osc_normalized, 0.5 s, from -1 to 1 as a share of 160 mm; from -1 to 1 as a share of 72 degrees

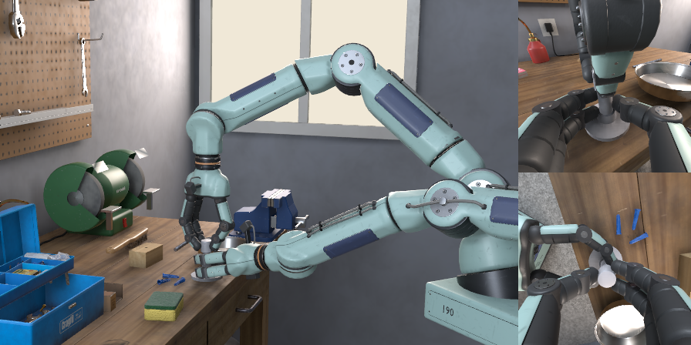R 485 -680 89, 0 0 -100, 47 -88 0, 16, tips 0 -20 176, 15 19 178, -15 20 177. L 484 -675 38, 30 -92 -26, -95 -31 0, 15, tips 0 20 176, 15 -16 178, -15 -19 177. Camera 1317 1010 573, -49 -86 -17, -87 50 2

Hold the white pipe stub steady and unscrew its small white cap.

[-0.006, -0.009, -0.004, -0.001, -0.005, 0.653, 0.98, 0.000, 0.000, 0.000, 0.000, 0.000, 0.000, 0.000, 0.000, 0.000, 0.000, 0.000, 0.000, 0.000, 0.000, 0.000, 0.99, 0.000, 0.000, 0.000, 0.000, 0.000, 0.000, 0.000, 0.000, 0.000]
